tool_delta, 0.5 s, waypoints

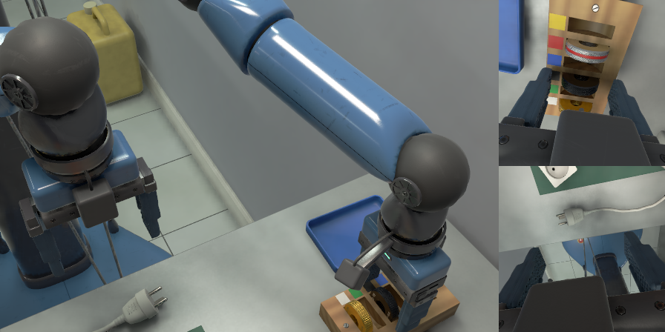R -157 485 366, 0 100 0, -88 0 -47, 94. L 167 619 378, 0 100 0, 47 0 -88, 68. Camera 671, 0 71 70, 100 1 0

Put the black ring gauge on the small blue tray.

R500500500 L500499509500500500460
